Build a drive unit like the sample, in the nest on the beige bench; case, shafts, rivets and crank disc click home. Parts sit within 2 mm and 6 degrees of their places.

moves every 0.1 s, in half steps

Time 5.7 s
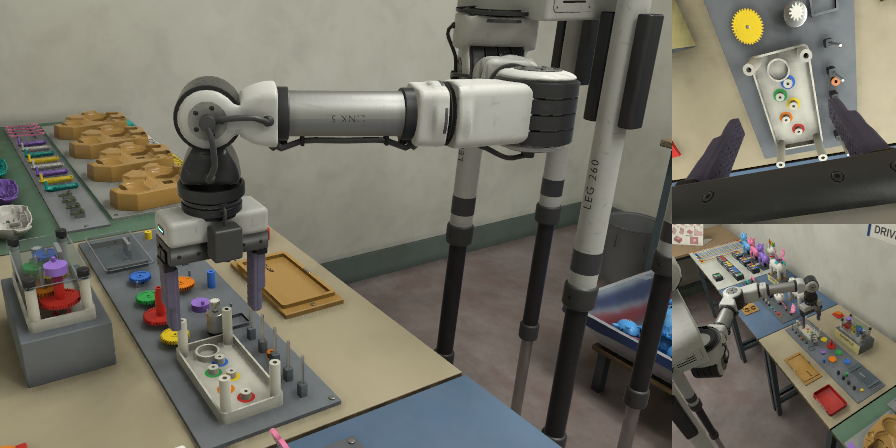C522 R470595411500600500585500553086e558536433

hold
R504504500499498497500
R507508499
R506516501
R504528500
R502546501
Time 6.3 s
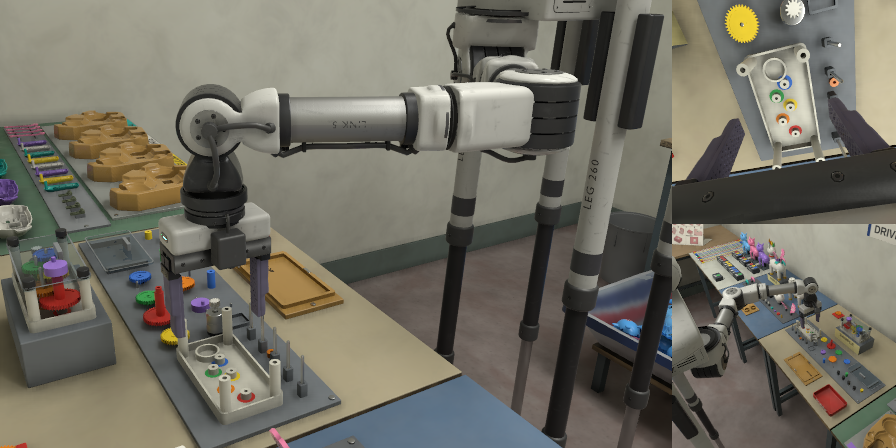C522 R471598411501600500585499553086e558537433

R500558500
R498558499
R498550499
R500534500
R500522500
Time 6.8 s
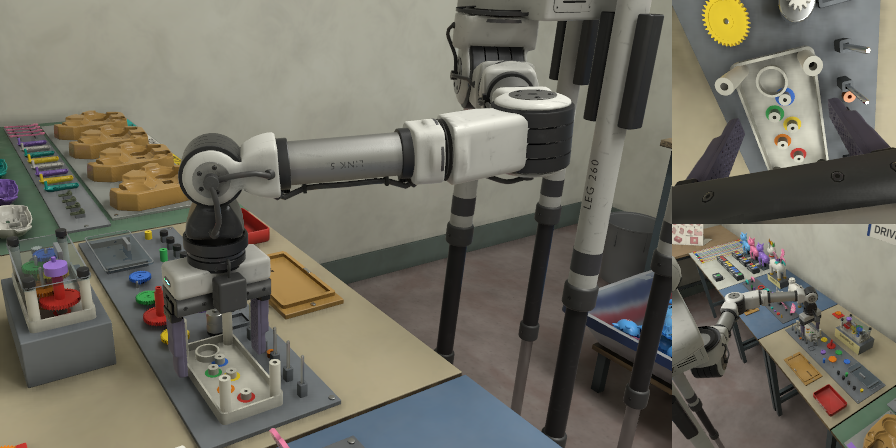C522 R471611412501600500585499553086e558544433

hold
R500502500
R500500500
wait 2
R500500500500500500460
R500500500500500500460
R500500500500500500460
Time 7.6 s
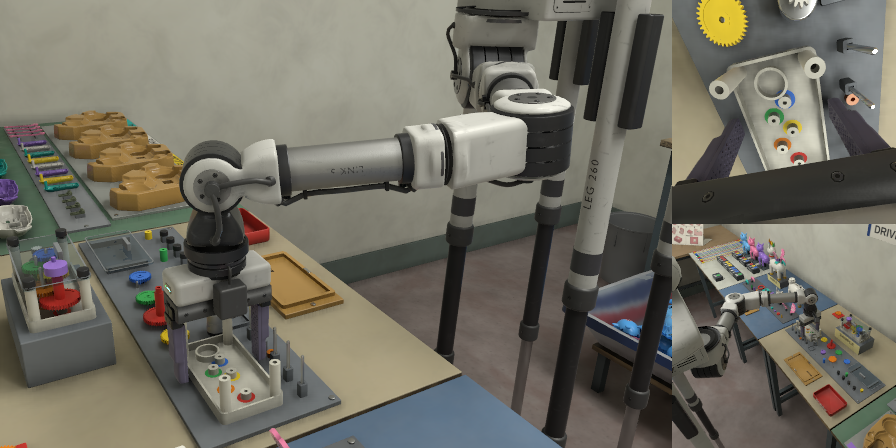C522 R471612411501600500585499553085e558544433

hold
R500500500500500500460
R500500500500500500490
R500494500500500500490
R500482500500500500490
R500462500
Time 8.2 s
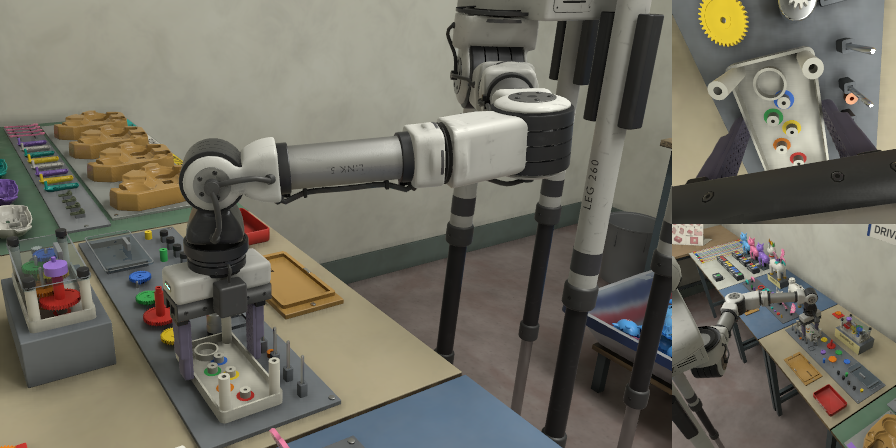C522 R471611411501600500585499553073e558544433

R500438500
R502420510
R504410529
R509426558
R511452586501500498500
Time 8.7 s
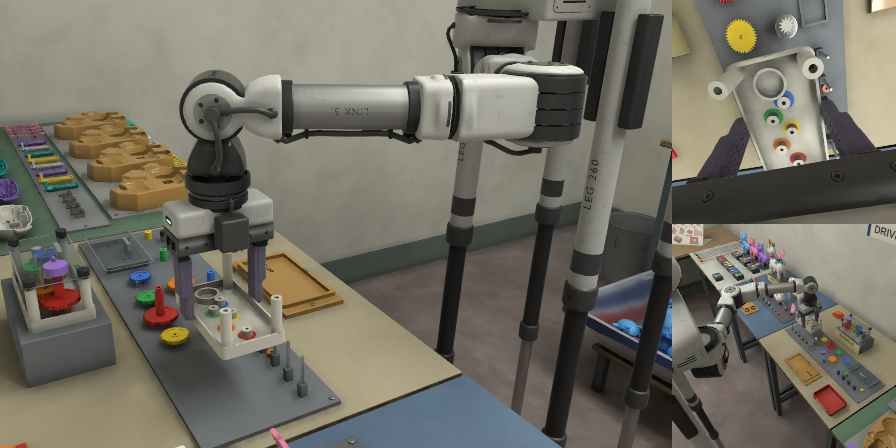C522 R471592417501600500585500553073e560534433

R514482603
R515500610e516502499
R515512610
R515520610
R514526607
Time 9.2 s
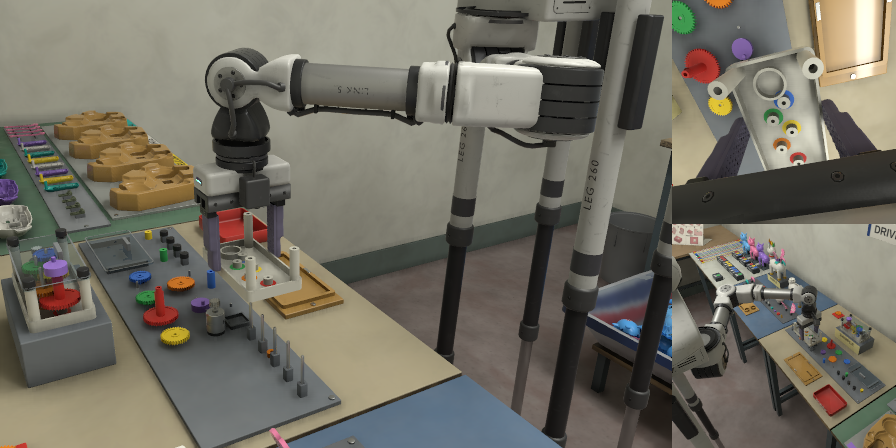C522 R474592443501600499585499553073e563533433

R514532607
R514538603503500499500
R513542596
R511544577
R507544557
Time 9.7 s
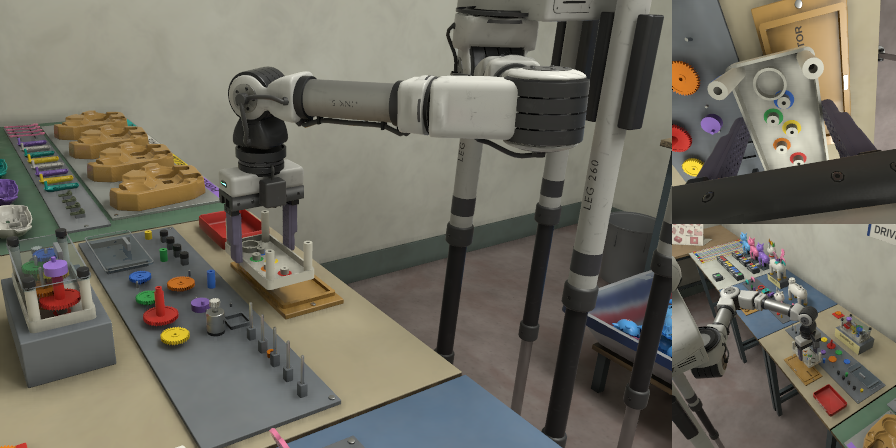C522 R477601467501600500585499553073e560537433

R505538536
R503528517
R501516503
R500508500
hold
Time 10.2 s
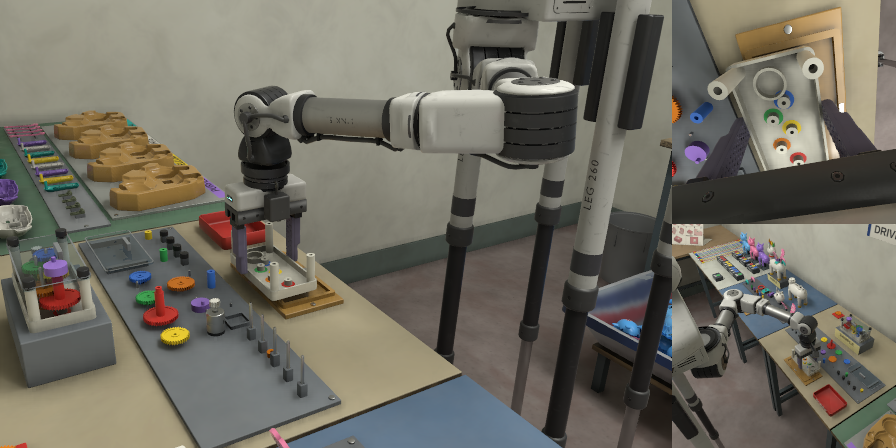C522 R478607472501600500585499553073e558540433

hold
hold
R511500505
R521504512
R524504514499502502500
R519504512
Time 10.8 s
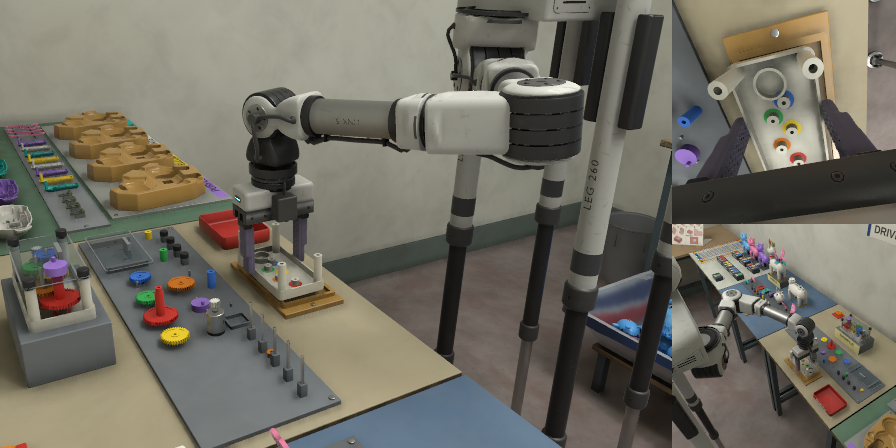C522 R481608474501600500585499553073e560540433

R510504507
R504506502
R500508500
R500510500
R500510500
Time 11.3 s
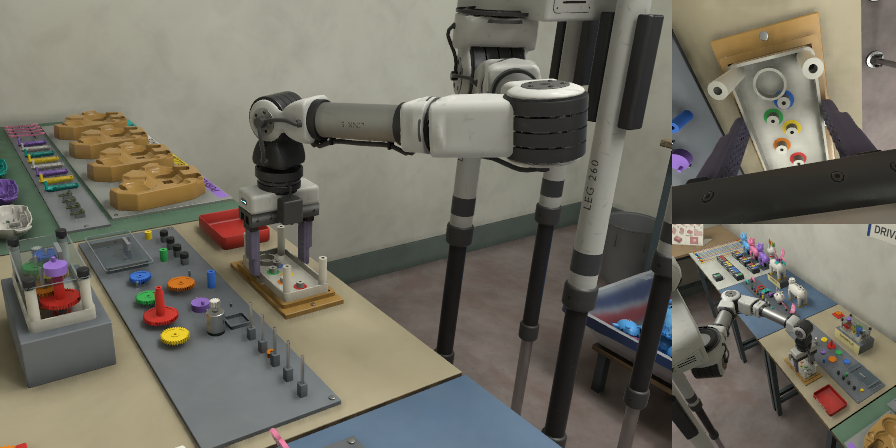C522 R482610475500600500585500553073e561541433

R500508500
R500510500
R500516500
R500522500
R500528500
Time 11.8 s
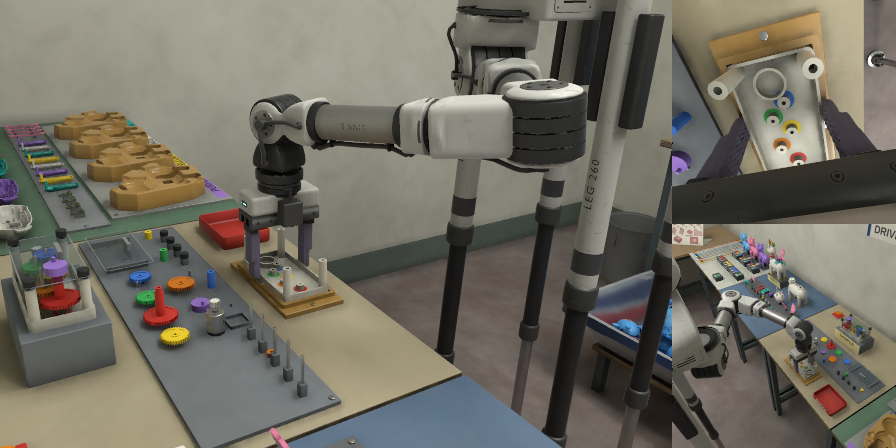C522 R482611475500600499585500553073e561541433

R500536500
R500542500e502532501
Re502532501
R500538500
R500528500
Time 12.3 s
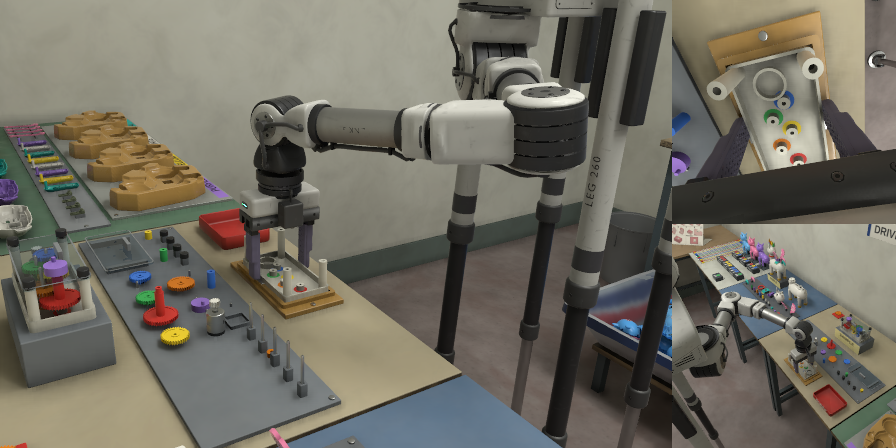C522 R482611475500600499585500553073e561543433

R500518500
R500510500
R500502500
R500500500
hold
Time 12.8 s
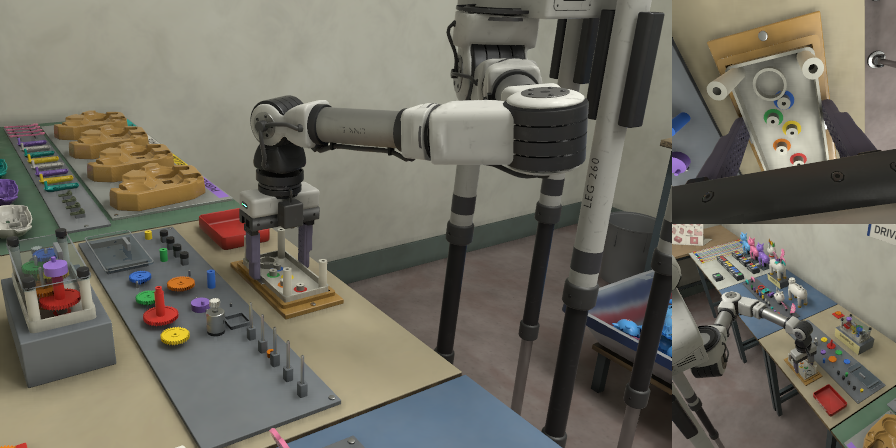C522 R482611475500600499585500553073e561542433

hold
R500500500501500498510
R500500500501500498509
hold
hold
R500494500
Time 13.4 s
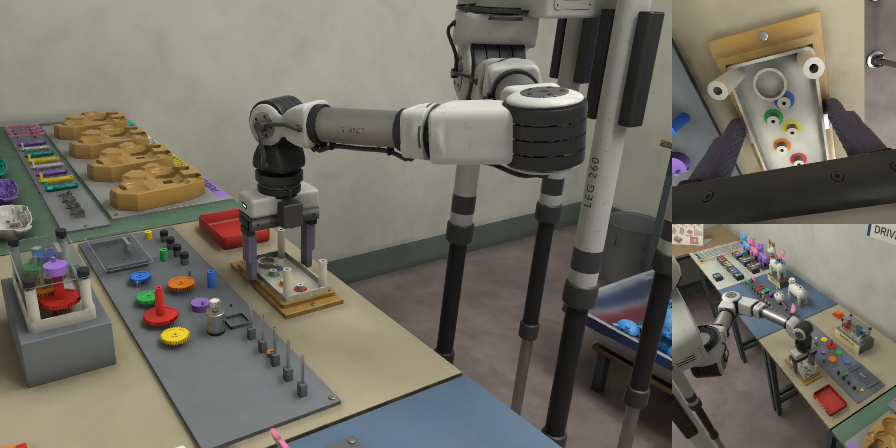C522 R482611475501600500585500553082e561542433

R500482500
R498462495
R497440483
R495436455
R490448421
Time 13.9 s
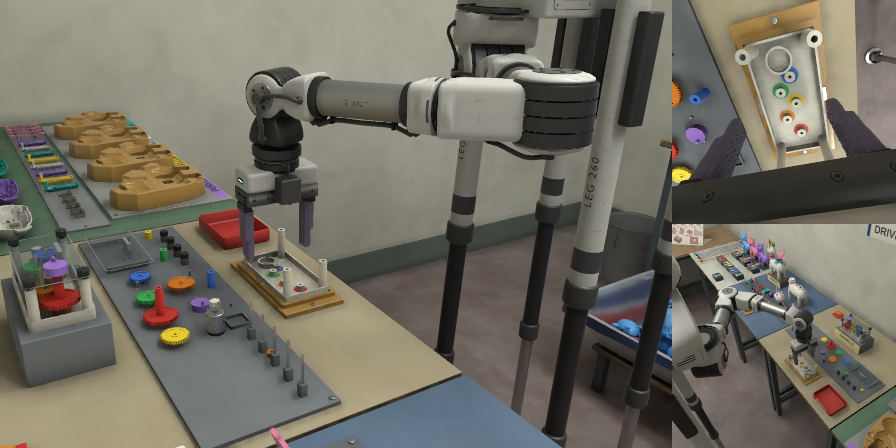C522 R481599469501600500585500553082e563537433

R485468396
R483482386
R485494387
R486500388
R487506400
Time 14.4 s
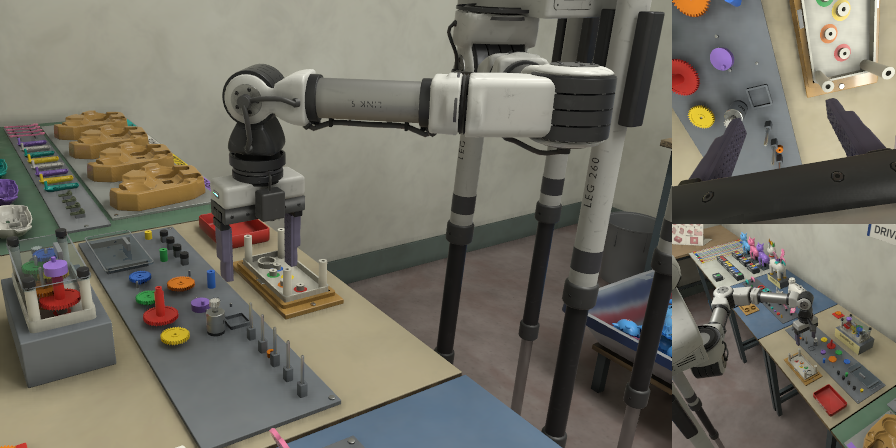C522 R478596441501600501585499553082e567535433

R487510418
R490512444
R495514469
R498512486
hold
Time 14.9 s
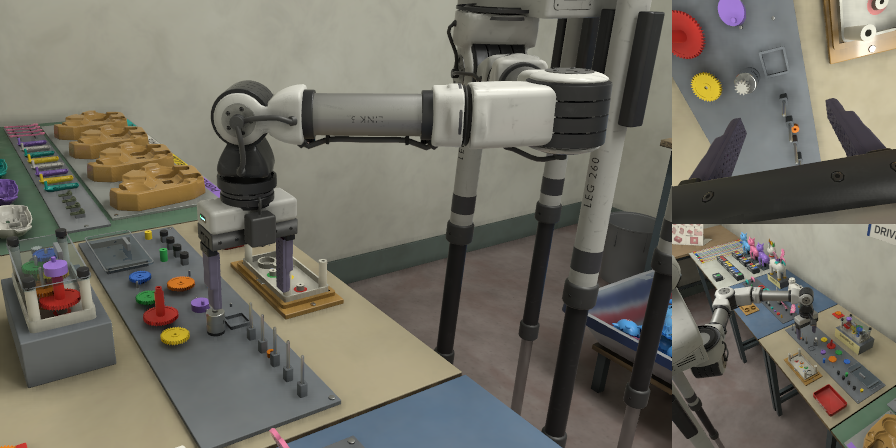C522 R477599431501600500585499553082e566537433

R500502500
hold
hold
R500512500500500500460
R500522500500500500460
R500526500500500500460
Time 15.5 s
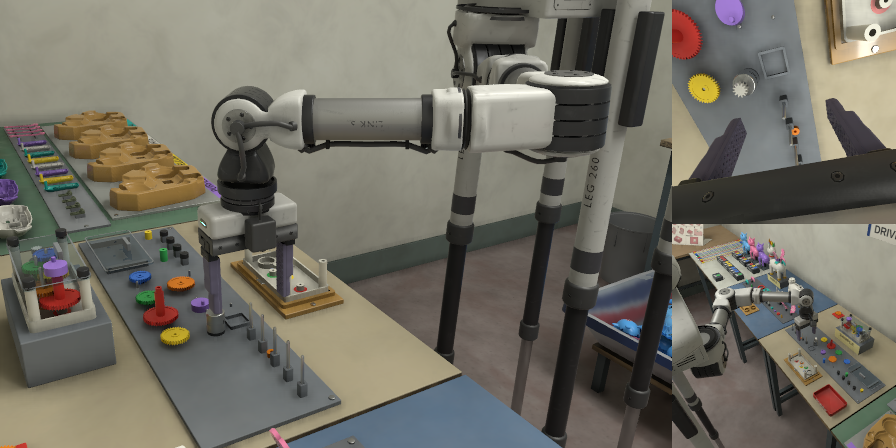C522 R477601431501600500585499553078e566538433

R500522500499500502460
R500512500499500502460
R500504500500500500467
R500500500
hold
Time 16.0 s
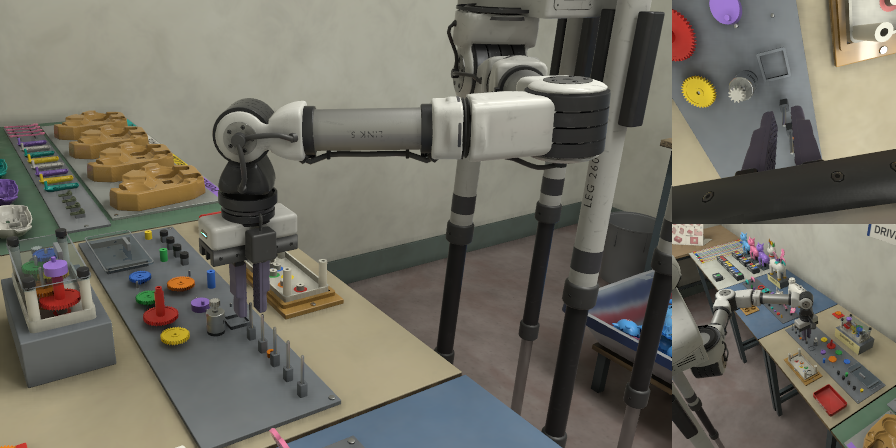C522 R477604431501600500585499553016e567539433

hold
hold
hold
R500500500500500500484
hold
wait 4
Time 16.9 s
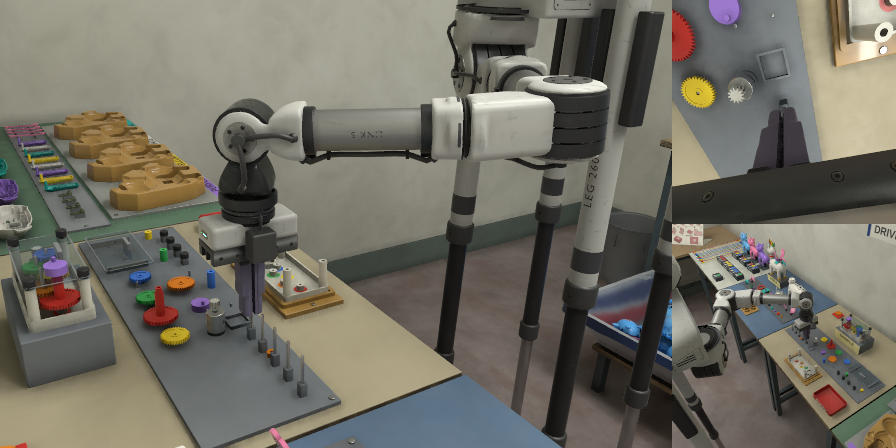C522 R477604431501600500585499553002e567539433

R500494500
R500484500
R500464500
R501442503e502480501
R508432520e508472502
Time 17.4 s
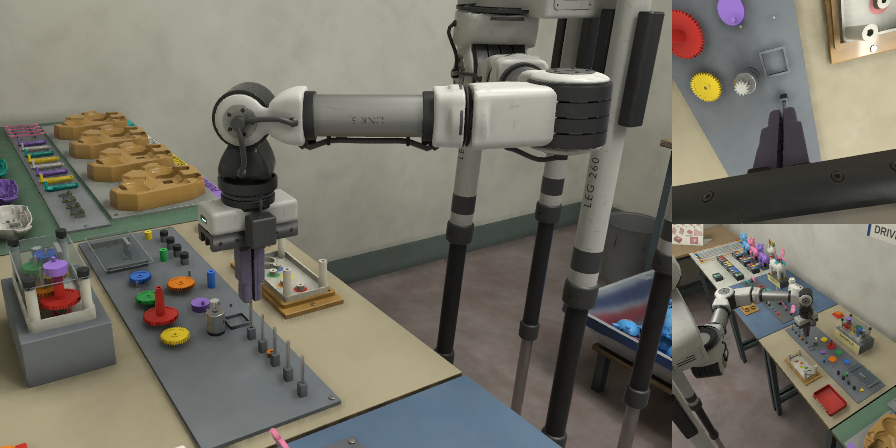C522 R477598431501600500585499553002e567536433

R522436549
R534446575
R541454588
R543468593
R542486595
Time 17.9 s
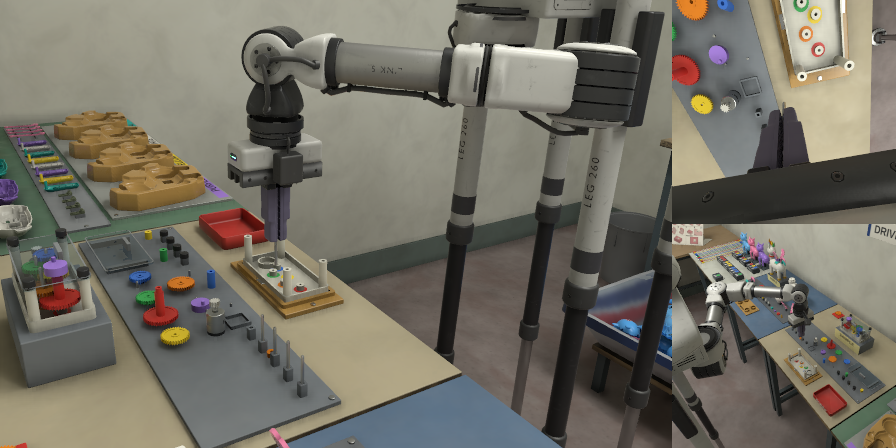C522 R484584448500600499585500553002e573529434

R539516584
R529548563
R518566540
R510564521
R504550506
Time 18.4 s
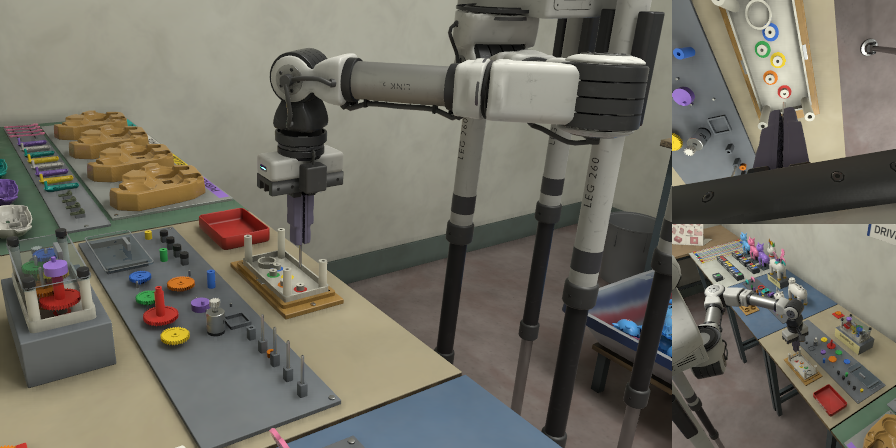C522 R490594462500600500585500553002e576533434

R500534500
R498518499
hold
hold
R500500500
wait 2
R501502498
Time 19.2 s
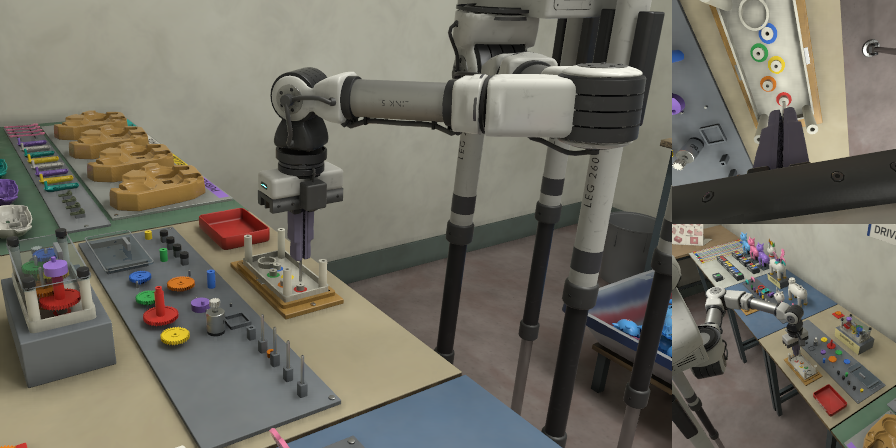C522 R491599463500600500585500553002e576535434

R501506498
R501510498
R500512500
R500512500
R500512500
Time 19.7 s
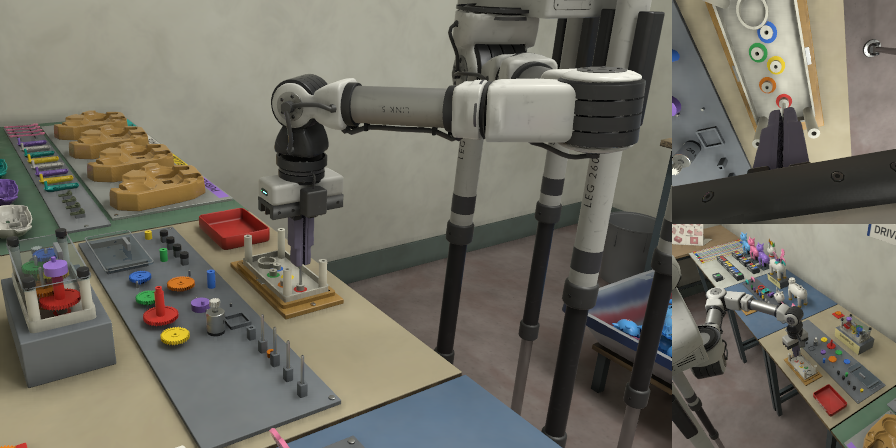C522 R491602462500600500585500553002e576536434

R500512500
R500514500
R500518500
R500524500
hold
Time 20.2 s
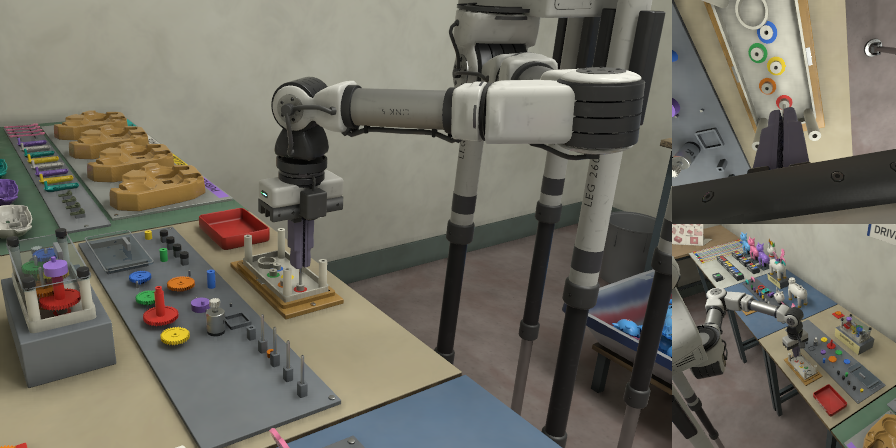C522 R491602462500600499585500553002e576537434

hold
R500516500
R500510500
R500506500
R500502500e500508500
hold
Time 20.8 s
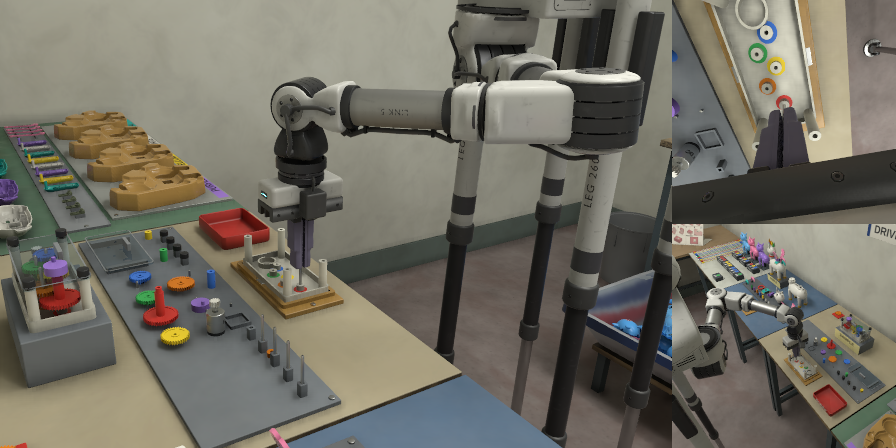C522 R490602462500600499585500553002e576537434

hold
R500500500
hold
hold
hold
R500500500500500500514
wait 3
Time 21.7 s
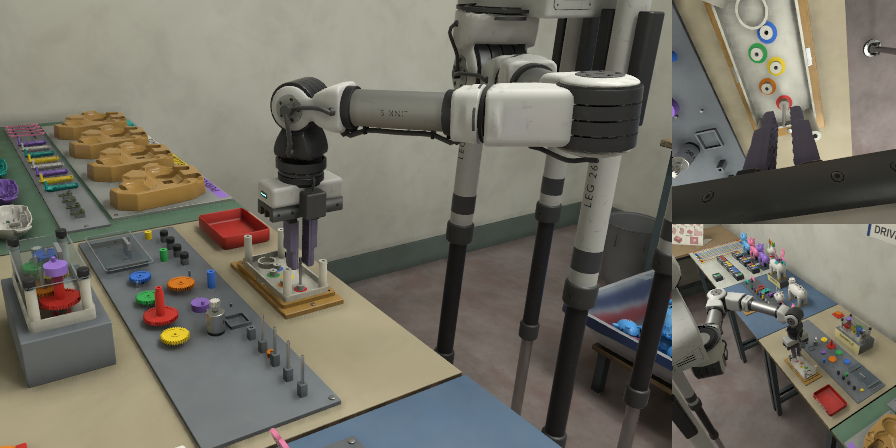C522 R490602462501600500585500553016e576537434

hold
R500492500
R501480498
R499458493
R495440482
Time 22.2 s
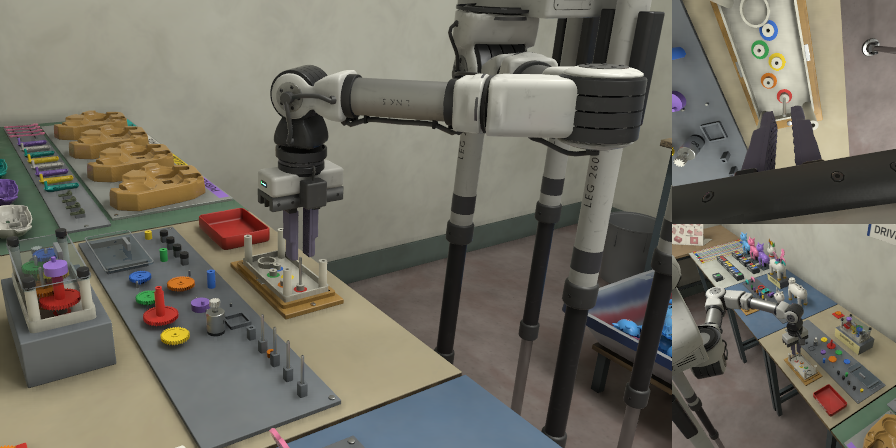C522 R490597461500600499585500553016e576535434

R487446454
R479470420
R473494397
R471508392
R473518397
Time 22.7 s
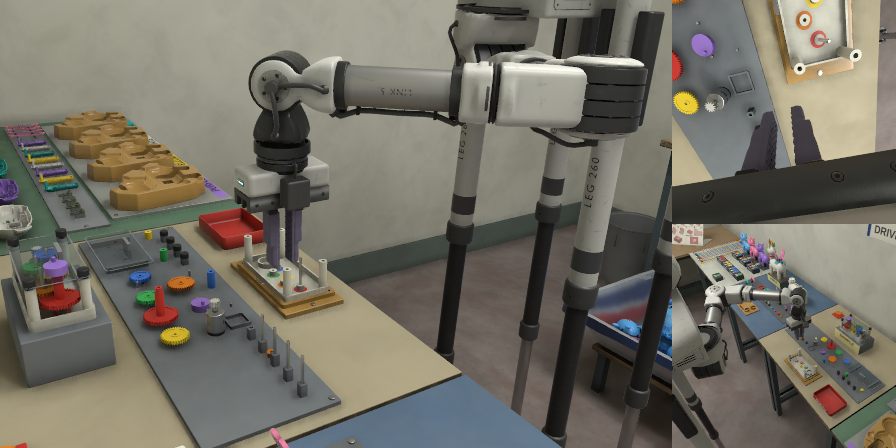C522 R485592440501600500585499553016e575532434

R477524403
R480526419
R483524436
R489522459
R495518479
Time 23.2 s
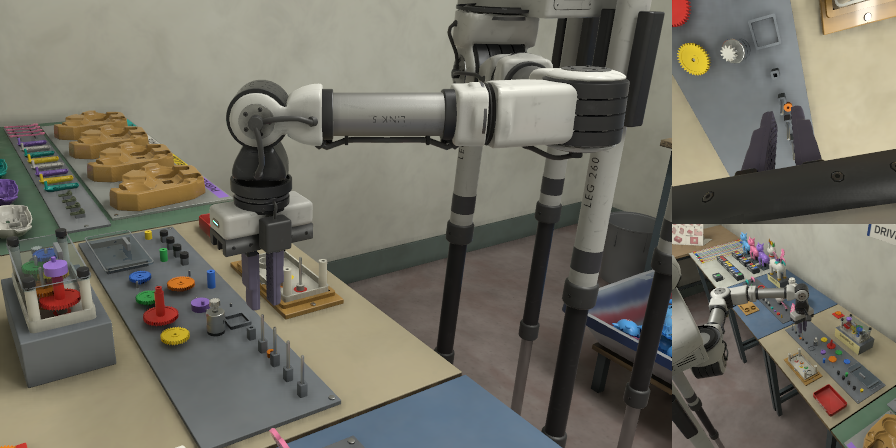C522 R482598424501600501585499553016e571536433

R496512494
R498504499
hold
hold
R500512500
R500524500
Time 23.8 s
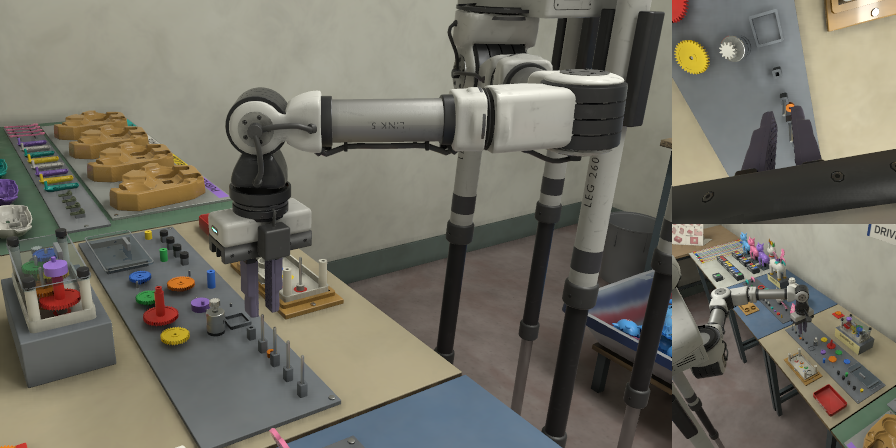C522 R482600423501600500585499553016e571537433

R500528500
R500522500
R500512500
hold
hold
R500500500500498500484
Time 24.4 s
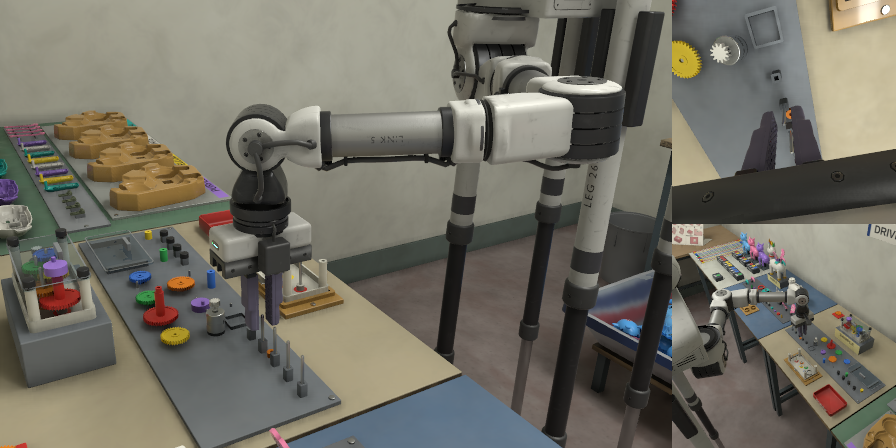C522 R482604423501600500585499553016e571539433

hold
hold
hold
hold
hold
R500498500
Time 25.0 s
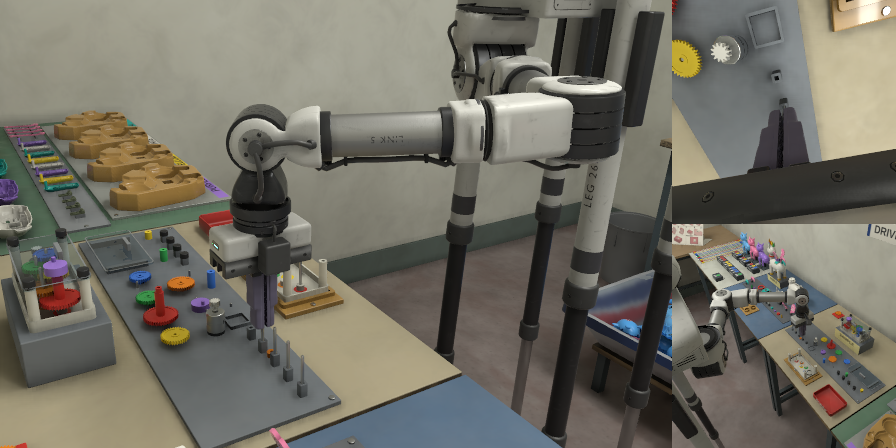C522 R482604423501600500585499553002e571539433

R500488500
R500472500
R500446500
R501426507
R504428542
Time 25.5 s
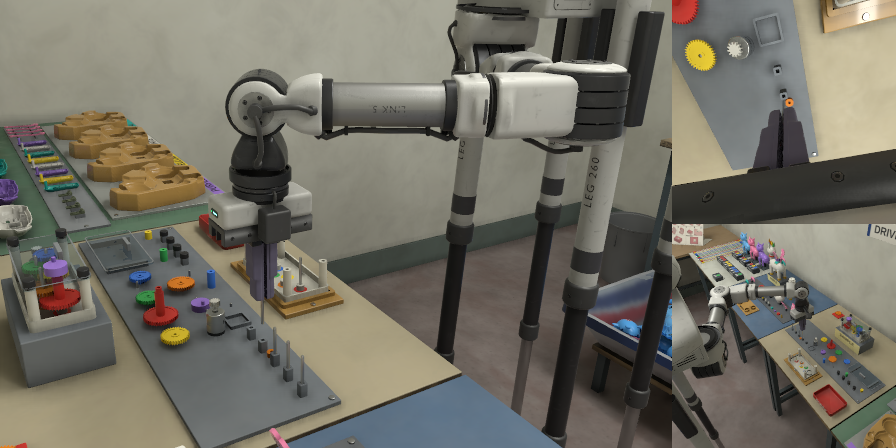C522 R482592424501600500585499553002e571534433

R506446581e510476503
R510462606
R510472610
R512484611
R512498611
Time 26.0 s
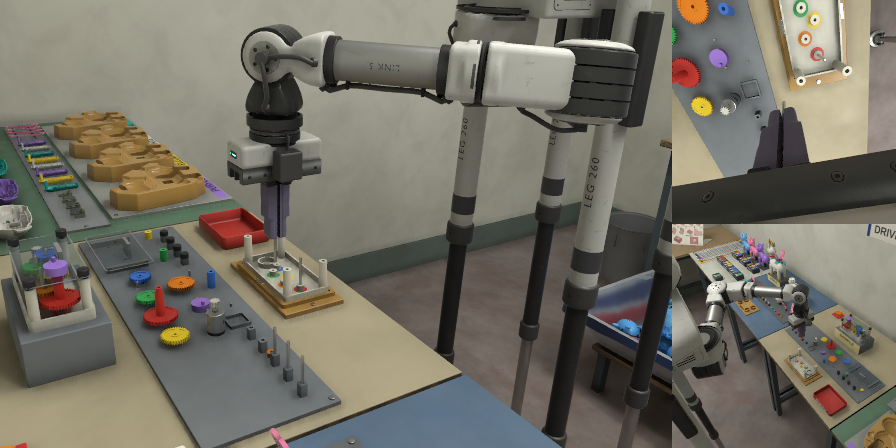C522 R483584450500600499585500553002e572529434

R510526601
R507548584
R505562554
R502560528
R500546509
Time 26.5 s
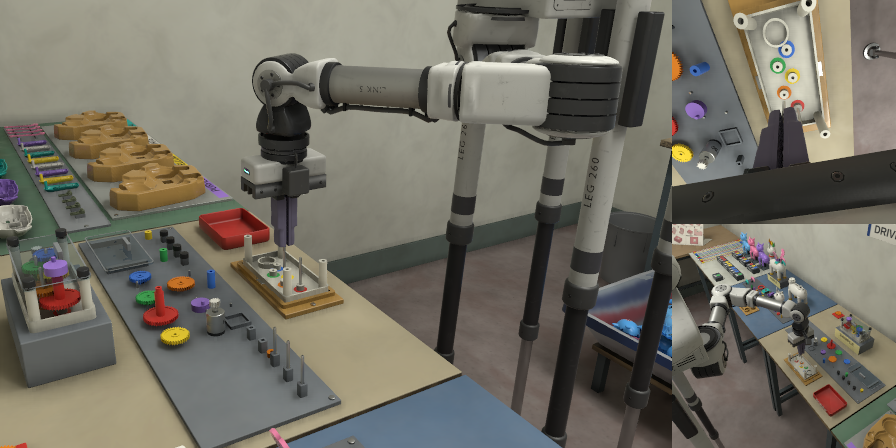C522 R484596465501600500585500553002e569532433

R500528504
R500512500
hold
hold
R500504500
R501506498
